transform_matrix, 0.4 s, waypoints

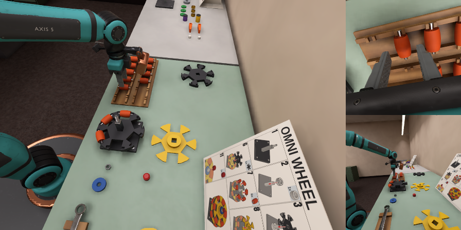R 391 308 64, 0 0 -100, 7 100 0, 42. Camera 590 -260 581, 3 60 -80, 100 2 5
matrix: -0.998 0.070 -0.005 0.391 0.070 0.998 -0.001 0.308 0.005 -0.001 -1.000 0.064; gripper: 0.042

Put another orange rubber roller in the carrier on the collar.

matrix: -0.997 0.071 -0.005 0.391 0.071 0.997 0.000 0.307 0.005 0.000 -1.000 0.029
